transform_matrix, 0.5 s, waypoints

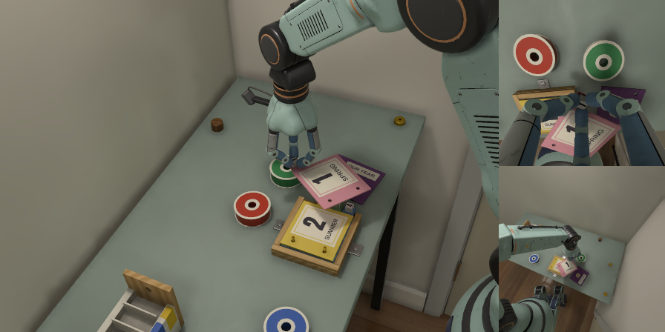R 294 -311 99, -1 3 -100, -86 -51 -1, 10, tips 0 -11 146, 12 7 146, -12 6 146. Base. Camera 283 425 816, 9 -70 -70, -100 -5 -8
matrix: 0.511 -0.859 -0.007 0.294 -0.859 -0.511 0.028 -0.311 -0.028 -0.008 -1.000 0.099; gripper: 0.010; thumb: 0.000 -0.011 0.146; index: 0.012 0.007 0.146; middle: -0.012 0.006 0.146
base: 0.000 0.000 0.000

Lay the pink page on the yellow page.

matrix: -0.117 -0.993 -0.009 0.269 -0.993 0.117 0.030 -0.287 -0.029 0.013 -1.000 0.092; gripper: 0.000; thumb: 0.000 -0.001 0.140; index: -0.003 -0.001 0.137; middle: 0.002 -0.001 0.138
